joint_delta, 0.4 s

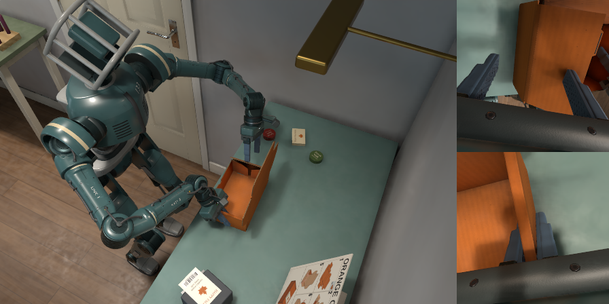R joints 73 28 -97 101 40 -70 80, 520 -69 825, 53 4 -85, 7 -100 -1, 9. L joints 50 47 -45 103 77 -82 44, 494 185 916, 19 -41 -89, -2 -91 42, 81. Torso joints 377. Base. Camera 867 -659 2061, -31 55 -78, 89 46 -3

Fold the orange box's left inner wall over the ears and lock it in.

R488499492494480511509499 L493462477494461516523502 T499 B500500500
